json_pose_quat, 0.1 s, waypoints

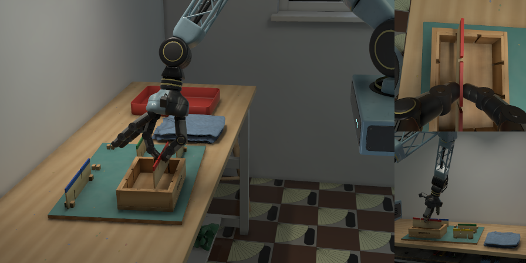R 673 -6 132, 9 40 -91, 100 1 10, 0, tips 0 -11 175, 30 124 157, 0 10 176, -30 124 157. Camera 289 1389 755, 19 -91 -36, -98 -19 -3
{"arm": {"position": [0.673, -0.006, 0.132], "rotation": [0.110, -0.681, -0.702, -0.177], "gripper": 0.000, "thumb": [0.000, -0.011, 0.175], "index": [0.030, 0.124, 0.157], "middle": [0.000, 0.010, 0.176], "ring": [-0.030, 0.124, 0.157]}}

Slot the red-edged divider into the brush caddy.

{"arm": {"position": [0.673, -0.006, 0.124], "rotation": [0.107, -0.681, -0.703, -0.176], "thumb": [0.000, 0.006, 0.166], "index": [0.030, 0.125, 0.157], "middle": [0.000, -0.017, 0.162], "ring": [-0.030, 0.124, 0.158]}}
